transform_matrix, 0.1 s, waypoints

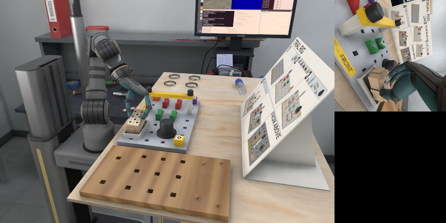R 316 -209 66, 1 -46 -89, 100 2 1, 27, tips 13 19 104, 18 59 105, 4 58 105. Base. Camera 578 -894 438, -21 87 -44, 97 23 -1
matrix: -0.010 1.000 0.014 0.316 0.888 0.016 -0.460 -0.209 -0.461 0.008 -0.888 0.066; gripper: 0.027; thumb: 0.013 0.019 0.104; index: 0.018 0.059 0.105; middle: 0.004 0.058 0.105
base: 0.000 0.000 0.000

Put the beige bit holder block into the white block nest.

matrix: 0.006 0.999 0.032 0.315 0.856 0.012 -0.517 -0.209 -0.517 0.031 -0.855 0.067; gripper: 0.012; thumb: 0.014 0.037 0.100; index: 0.017 0.046 0.101; middle: 0.004 0.053 0.103
